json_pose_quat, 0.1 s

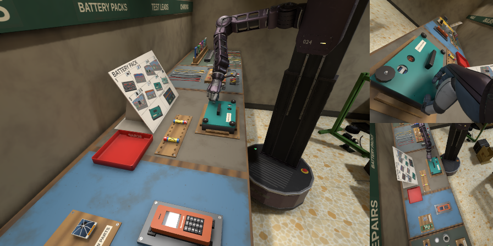R 445 -299 846, 0 -1 -100, 95 31 0, 18, tips 14 18 91, 14 60 91, 5 36 62, -8 34 55, -18 33 50. Base. Camera 1176 150 1266, -62 -57 -54, -67 74 -1
{"arm": {"position": [0.445, -0.299, 0.846], "rotation": [0.003, 0.589, 0.808, -0.002], "gripper": 0.018, "thumb": [0.014, 0.018, 0.091], "index": [0.014, 0.060, 0.091], "middle": [0.005, 0.036, 0.062], "ring": [-0.008, 0.034, 0.055], "little": [-0.018, 0.033, 0.050]}, "base": [0.000, 0.000, 0.000]}

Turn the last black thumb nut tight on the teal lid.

{"arm": {"position": [0.428, -0.323, 0.844], "rotation": [0.002, 0.589, 0.808, -0.002], "gripper": 0.016, "thumb": [0.015, 0.019, 0.090], "index": [0.014, 0.060, 0.092], "ring": [-0.008, 0.034, 0.056]}, "base": [0.000, 0.000, 0.001]}
